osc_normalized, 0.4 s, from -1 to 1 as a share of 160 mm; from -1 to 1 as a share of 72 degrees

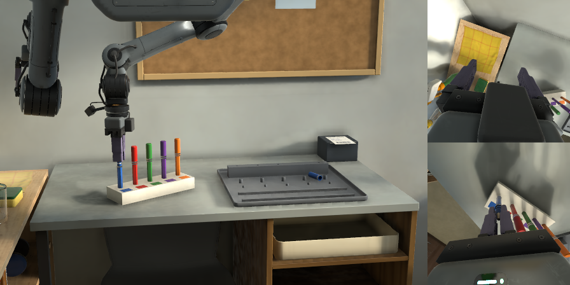R 293 121 132, 0 0 -100, 96 -28 0, 13. L 466 368 326, 40 19 -90, 17 -98 -12, 94. Base. Camera -1459 81 579, 96 -13 -23, -14 -99 0

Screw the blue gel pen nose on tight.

[0.002, 0.002, -0.003, 0.003, 0.001, -0.625, 0.83, 0.000, 0.000, 0.000, 0.000, 0.000, 0.000, -1.00, 0.000, 0.000, 0.000]
